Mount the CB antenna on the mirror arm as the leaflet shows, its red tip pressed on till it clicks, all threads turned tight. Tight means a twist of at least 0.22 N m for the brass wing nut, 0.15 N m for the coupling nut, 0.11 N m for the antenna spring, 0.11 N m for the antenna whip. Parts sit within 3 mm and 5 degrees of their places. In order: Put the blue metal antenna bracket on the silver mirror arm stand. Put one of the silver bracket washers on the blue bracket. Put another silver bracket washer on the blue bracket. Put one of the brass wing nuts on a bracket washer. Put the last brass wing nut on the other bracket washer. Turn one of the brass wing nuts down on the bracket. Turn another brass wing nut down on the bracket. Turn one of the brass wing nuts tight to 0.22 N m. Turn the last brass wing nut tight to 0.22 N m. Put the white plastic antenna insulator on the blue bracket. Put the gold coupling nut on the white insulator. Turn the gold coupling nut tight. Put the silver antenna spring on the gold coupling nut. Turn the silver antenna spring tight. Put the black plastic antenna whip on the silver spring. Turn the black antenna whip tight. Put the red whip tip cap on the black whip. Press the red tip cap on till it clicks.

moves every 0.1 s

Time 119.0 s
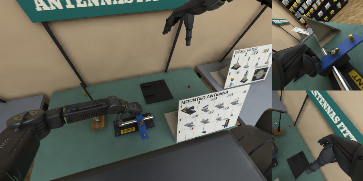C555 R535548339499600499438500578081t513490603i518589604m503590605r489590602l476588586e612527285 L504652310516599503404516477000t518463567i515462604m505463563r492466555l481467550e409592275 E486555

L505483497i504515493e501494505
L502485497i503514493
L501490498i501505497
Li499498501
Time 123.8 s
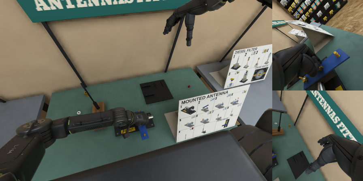C555 R536548339499600500438500578081t513490603i518589604m503590605r489590602l476588586e613527285 L511653296515599504404515476000t518463567i515461604m505463563r492466555l481467550e412600270 E486555

L489498490e489496495
L487498492e488495496
L484499497e486492497
L480500502e485489498
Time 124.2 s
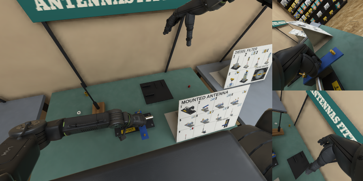C555 R536548339499600500438500578081t513490603i518589604m503590605r489590602l476588586e613527286 L508653294515599504404515476000t518463567i514458605m505463563r492466555l481467550e409599268 E486555

L480500504
hold
Li500505499
Li500508498
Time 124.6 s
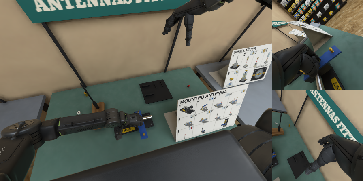C555 R535548340499600500438500578081t513490603i518589604m503590605r489590602l476588586e611527287 L503653295515599503404515477000t518463567i514448607m505463563r492466555l481467550e404597269 E486555

Li501510497
Li501514496
L496500505i501517496
L504500503i501519495
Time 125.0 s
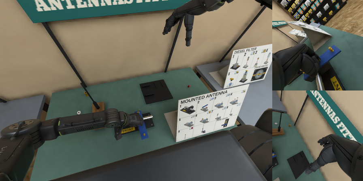C555 R535548340499600500438500578081t513490603i518589604m503590605r489590602l476588586e612527287 L504653295515599503404516477000t518463567i514447608m505463563r492466555l481467550e405596269 E486555

L511498500i501520494
L513494499i502519494
L511490497i502515495
L507485497i503514495
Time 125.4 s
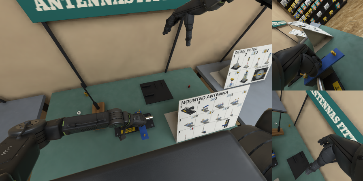C555 R536549339499600499438500578081t513490603i518589604m503590605r489590602l476588586e612527285 L509651294515599503404515476000t518463567i515462604m505463563r492466555l481467550e409598268 E486555

L504484496i502511495
L502488497i502509496
Li500499500
Li499497502
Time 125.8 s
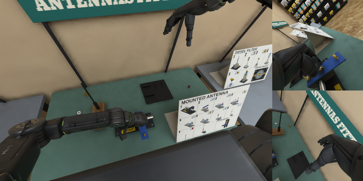C555 R536548339499600500438500578081t513490603i518589604m503590605r489590602l476588586e613527286 L510648293515599504404515476000t518464568i515465603m505463563r492466555l481467550e409598269 E486555

Li499497501
hold
Li499497501
L499494498500493500500i499496501
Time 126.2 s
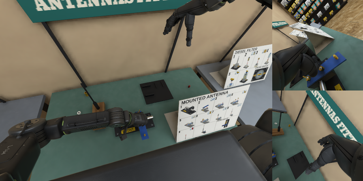C555 R536548339499600500438500578081t513490603i518589604m503590605r489590602l476588586e613527285 L510648293515599504404515476000t518463567i515462604m505463563r492466555l481467550e409598269 E486555

L500485498500481500500
L502482501501469499500i500499501
L505487506501460499500i500501500
L506499509501457499500
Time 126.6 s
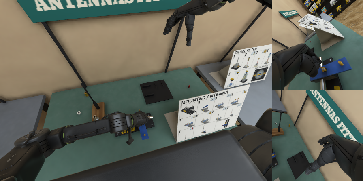C555 R536548339499600500437500578081t513490603i518589604m503590605r489590602l476588586e613527285 L511643295513599508417515447000t518463567i515460604m505463563r492466555l481467550e411606262 E486555

L505512507501457500500i500499500e535541463
L502517503501464500500i500499500e530532468
L500513500501477500500
Li500501500
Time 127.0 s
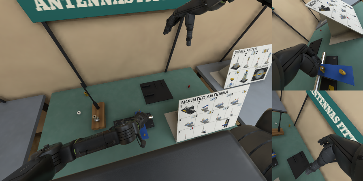C555 R536548339499600500438500578081t513490603i518589604m503590605r489590602l476588586e612527286 L511648297510599512441516420000t518463567i515460604m505463563r492466555l481467550e420616252 E486555

Li500502500
L499500499501499500500i500501500
Li500499500
hold
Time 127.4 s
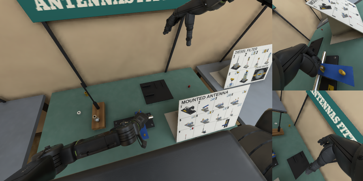C555 R536548339499600500438500578081t513490603i518589604m503590605r489590602l476588586e613527286 L511648297509599513443516420000t518463567i515461604m505463563r492466555l481467550e421617251 E486555

L500501498
L500506498
L500511498i500499500
L500514498
